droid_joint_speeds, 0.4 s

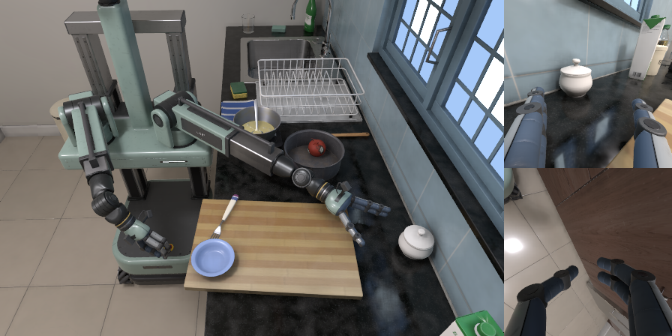R joints -23 84 47 30 -61 -56, 527 151 712, 20 57 -80, 29 75 60, 27, tips 0 -23 145, 12 21 147, -12 21 147. L joints 52 87 151 42 -6 48, 568 796 890, 67 73 -13, 74 -68 0, 126, tips 0 75 147, 12 -73 149, -12 -72 149. Torso joints 443. Camera 1162 439 1689, -73 2 -69, 3 100 -1

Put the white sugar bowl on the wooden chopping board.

[0.00, 0.00, 0.000, 0.00, 0.00, 0.00, 0.79, 0.000, 0.000, 0.000, 0.000, 0.000, 0.000, 0.000, 0.000, 0.000, 0.00, 0.06, 0.031, -0.84, -0.11, 0.84, 0.12, 0.000, -0.034, 0.002, 0.000, 0.033, -0.003, 0.000, 0.042, 0.003, 0.000]
